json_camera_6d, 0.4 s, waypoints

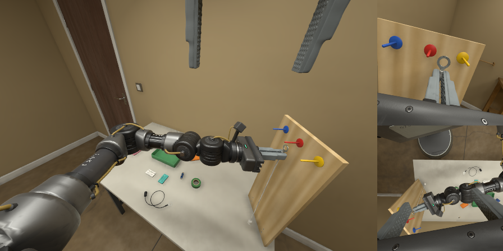R 66 -79 149, 0 85 53, -96 -15 24, 110. L 278 89 384, 100 4 -8, -9 53 -85, 5. Base. Head 16 32. Camera 1553, 0 -85 -53
{"right": {"position": [0.066, -0.079, 0.149], "rotation": [-0.278, 0.509, -0.815, -0.961, -0.148, 0.235], "gripper": 0.110}, "left": {"position": [0.278, 0.089, 0.384], "rotation": [-0.004, -0.850, -0.527, -0.090, 0.525, -0.846], "gripper": 0.005}, "base": [0.000, 0.000, 0.000], "head": [0.282, 0.559]}

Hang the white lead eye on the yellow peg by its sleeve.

{"right": {"position": [0.067, -0.080, 0.148], "rotation": [-0.278, 0.509, -0.815, -0.961, -0.148, 0.235], "gripper": 0.110}, "left": {"position": [0.276, 0.112, 0.347], "rotation": [-0.001, -0.856, -0.517, -0.091, 0.515, -0.852], "gripper": 0.000}, "base": [0.000, 0.000, -0.001], "head": [0.283, 0.559]}
